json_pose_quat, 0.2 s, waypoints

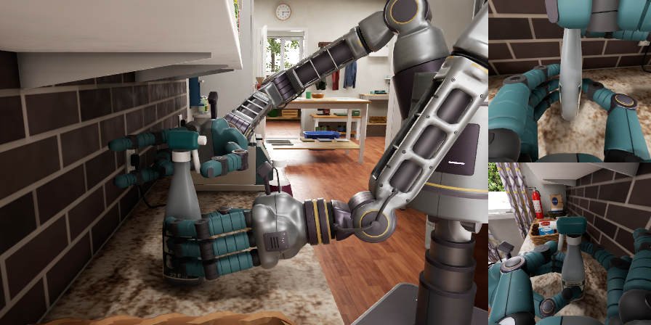R 884 -229 230, 85 53 -7, 53 -85 0, 50, tips 0 -43 231, 37 148 219, 0 36 233, -37 144 223. L 897 -227 97, 59 -79 -17, -80 -60 0, 45, tips 0 40 232, 37 -29 234, 0 -33 234, -37 -34 234. Camera 1314 350 398, -69 -69 -22, -71 71 0
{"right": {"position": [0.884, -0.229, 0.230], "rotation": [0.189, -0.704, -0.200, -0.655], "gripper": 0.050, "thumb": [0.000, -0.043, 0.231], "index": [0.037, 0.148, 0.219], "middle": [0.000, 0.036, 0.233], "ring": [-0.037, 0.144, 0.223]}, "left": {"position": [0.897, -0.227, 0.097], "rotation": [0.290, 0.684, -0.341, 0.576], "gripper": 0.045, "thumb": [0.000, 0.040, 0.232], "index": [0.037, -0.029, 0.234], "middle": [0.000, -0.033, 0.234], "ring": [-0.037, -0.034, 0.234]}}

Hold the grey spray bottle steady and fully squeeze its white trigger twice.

{"right": {"position": [0.884, -0.230, 0.230], "rotation": [0.190, -0.704, -0.200, -0.655], "gripper": 0.036, "thumb": [0.000, -0.035, 0.229], "index": [0.037, 0.137, 0.226], "middle": [0.000, 0.023, 0.230], "ring": [-0.037, 0.138, 0.227]}, "left": {"position": [0.897, -0.227, 0.096], "rotation": [0.291, 0.684, -0.341, 0.575], "gripper": 0.030, "thumb": [0.000, 0.027, 0.228], "index": [0.037, -0.023, 0.233], "middle": [0.000, -0.026, 0.232], "ring": [-0.037, -0.028, 0.233]}}
